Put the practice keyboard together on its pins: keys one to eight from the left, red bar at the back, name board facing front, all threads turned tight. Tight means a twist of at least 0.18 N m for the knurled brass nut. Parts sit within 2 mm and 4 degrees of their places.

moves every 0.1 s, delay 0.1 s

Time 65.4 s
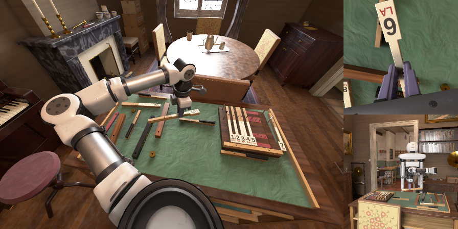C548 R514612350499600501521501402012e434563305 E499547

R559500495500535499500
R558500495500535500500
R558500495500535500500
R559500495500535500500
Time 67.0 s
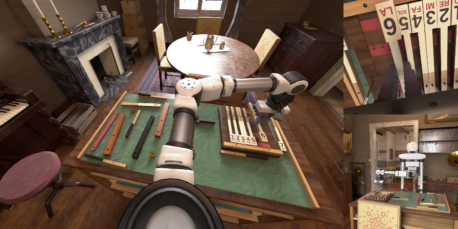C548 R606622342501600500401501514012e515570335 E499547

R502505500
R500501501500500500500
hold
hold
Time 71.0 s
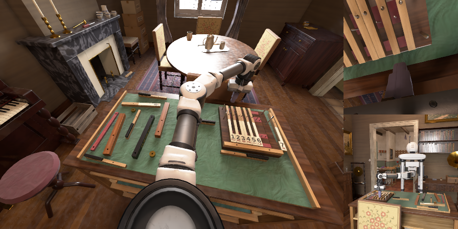C548 R591624390501600499402501521000e519572335 E499547

R499500505
hold
hold
hold
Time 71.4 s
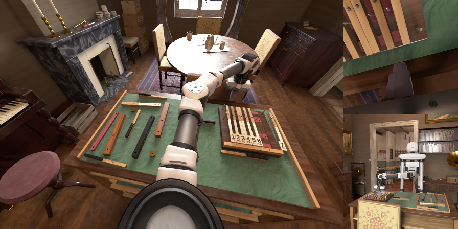C548 R591625392501600500403501522000e521572334 E499547

B499499500
B499495500
B498488500
B496481500
B494475500
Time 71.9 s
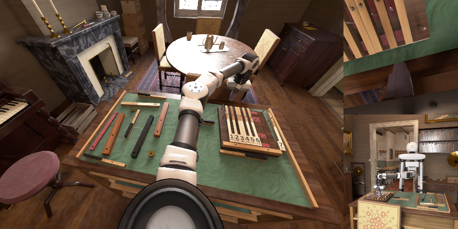C548 R591624392501600500402501522000e521572334 E499547

B493470500
B493466500
B493463500
B492461500
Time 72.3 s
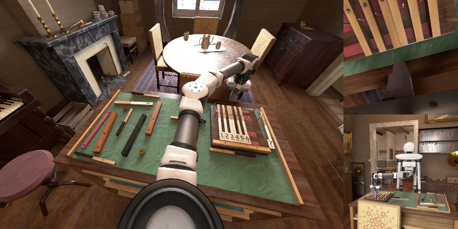C548 R591624392501600500402501522000e521572334 E499547

B491459500
B491458501
B491459501
B492461500
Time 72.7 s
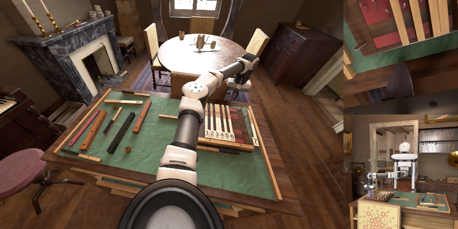C548 R591624392501600500402501522000e521572334 E499547

B492463500
B493466500
B494471500
B495477500
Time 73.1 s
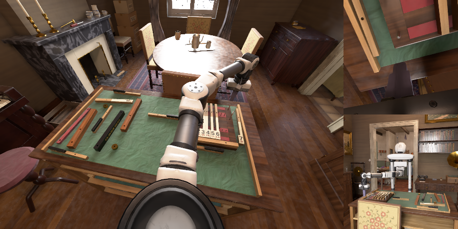C548 R590625392501600500402501522000e521572334 E499547

B496482500
B498488500
hold
hold
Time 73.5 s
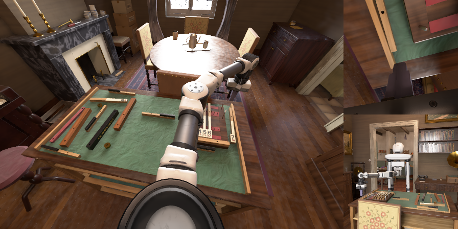C548 R590624392501600500402501522000e521572334 E499547

hold
hold
hold
hold
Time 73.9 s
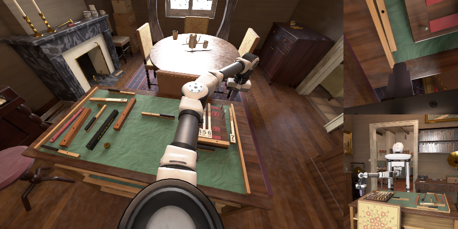C548 R591624392501600500402501522000e521572334 E499547

hold
R500508499
R500516498
R500523498
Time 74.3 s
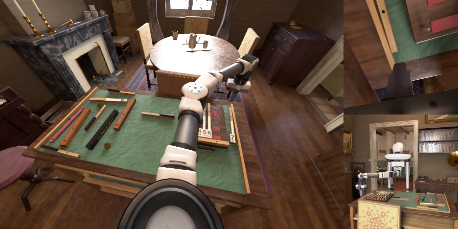C548 R591627392501600500403501522000e521573334 E499547

R500525499
R500523500
R500518500
R500511500
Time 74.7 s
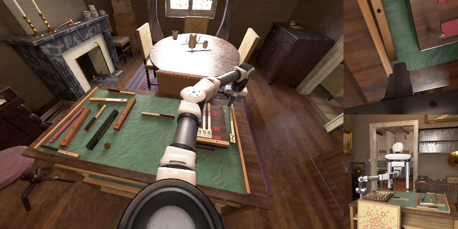C548 R591636392501600500402501522000e520578335 E499547

R500507500
R499503498
R498501495
R496500495
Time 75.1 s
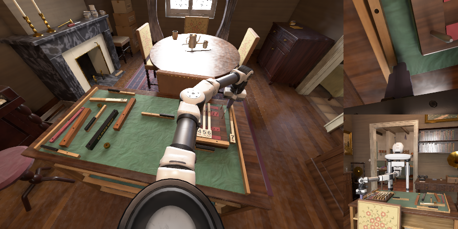C548 R590639391501600500402501522000e519580335 E499547

R495500495
R493500495
R491500494499500500500
R491500494
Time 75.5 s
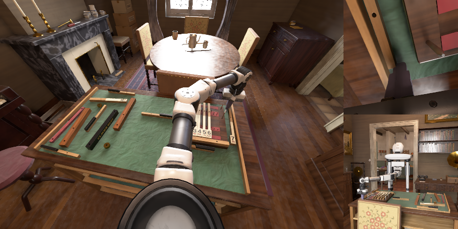C548 R588639389501600500402501522000e515580336 E499547

R491500494
R492500495
R493499496
R497498499
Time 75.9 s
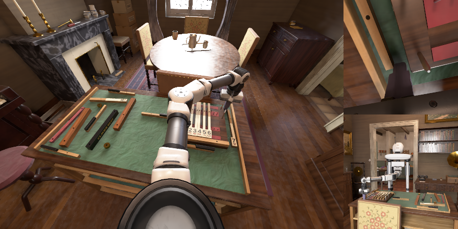C548 R584639386501600500402501522000e509580336 E499547

R500495502
R501489502
R501483502
R500481501
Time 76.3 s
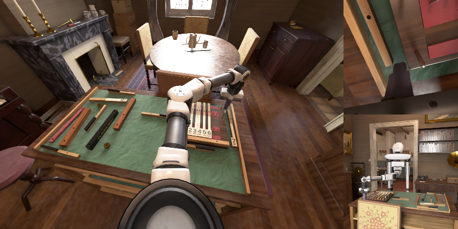C548 R584636387501600500402501522000e508578336 E499547

R500483500
R500490500
hold
hold
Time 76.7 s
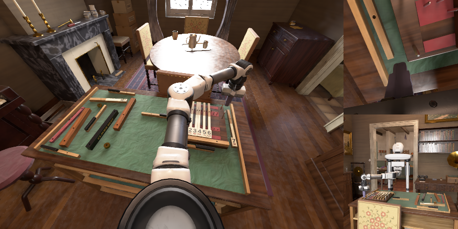C548 R584630387501600499402501522000e509575336 E499547

hold
R501497498500499500500
R502493495500497500515
R505488488500495500500
R507486483500494500500
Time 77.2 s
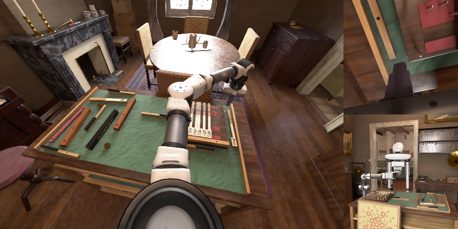C548 R585628385501600500402501519000e509574336 E499547

R507490486500495500500
R504497492
R502500496500499500500
hold
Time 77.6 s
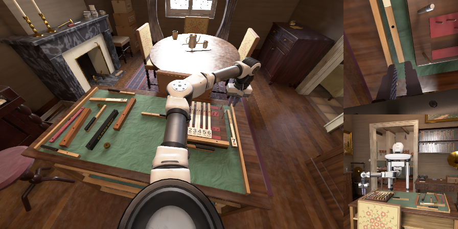C548 R587625380501600500401501514015e508572336 E499547

hold
hold
R500503501
R500507501
R499511500
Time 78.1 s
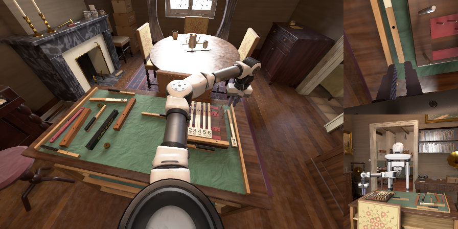C548 R587625380501600500401501513015e508572336 E499547

R499515500
R500518500
R500519500
R500517500
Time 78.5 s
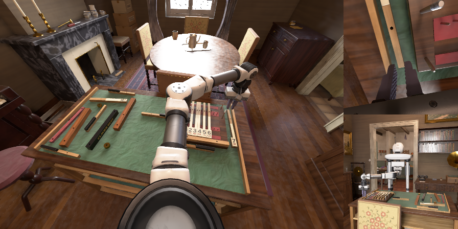C548 R587631380501600500401501513015e507575336 E499547

R500515500
R500512499
R500508500
R500505500
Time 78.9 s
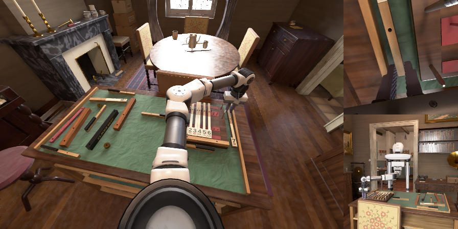C548 R587637380501600500401501513015e507578336 E499547

R500503500
hold
hold
hold
